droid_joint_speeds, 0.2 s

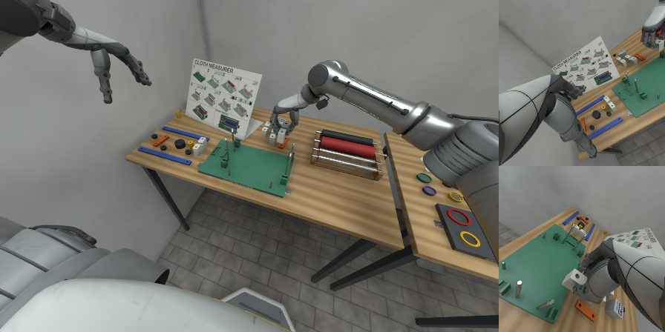R joints 83 26 -62 77 99 -65 -26, 681 104 155, 0 -1 -100, 0 100 -1, 18, tips 16 33 134, 26 67 135, 7 67 135, -11 66 131. L joints -10 91 46 126 91 -87 34, 457 506 342, 0 0 -100, -100 0 0, 104, tips 9 10 133, 25 -112 135, 7 -113 135, -11 -113 131. Torso joints 697. Base. Camera 130 32 545, 64 24 -73, 35 -94 0

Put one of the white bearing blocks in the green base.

[-0.03, 0.44, 0.07, 0.80, -0.02, -0.02, 0.45, 0.97, 0.000, 0.000, 0.000, 0.000, 0.000, 0.000, 0.000, 0.000, 0.000, 0.000, 0.000, 0.000, 0.00, 0.00, 0.00, 0.00, 0.00, 0.00, 0.00, 0.00, 0.000, 0.000, 0.000, 0.000, 0.000, 0.000, 0.000, 0.000, 0.000, 0.000, 0.000, 0.000, 0.000, 0.000, 0.000, 0.00]
